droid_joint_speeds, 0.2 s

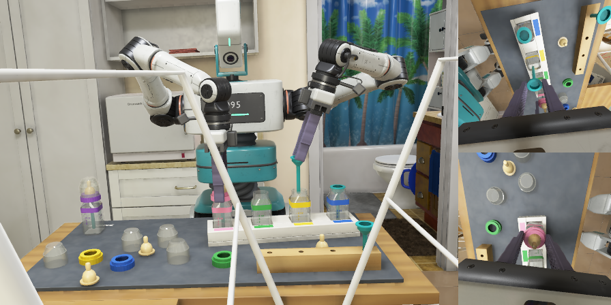R joints 127 5 -129 82 -45 68 150, 482 -27 987, 0 0 -100, -100 10 0, 52. L joints 116 49 -98 95 122 -85 -43, 462 172 1076, 0 -34 -94, 100 0 0, 37. Torso joints 344. Base. Camera 1524 50 1285, -98 -5 -18, -4 100 -5

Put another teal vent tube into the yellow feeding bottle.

[0.01, 0.00, -0.01, 0.01, 0.01, -0.01, 0.08, 0.67, -0.26, 0.10, -0.06, 0.21, -0.21, 0.27, 0.01, 0.73, 0.000, 0.000, 0.000, 0.00]
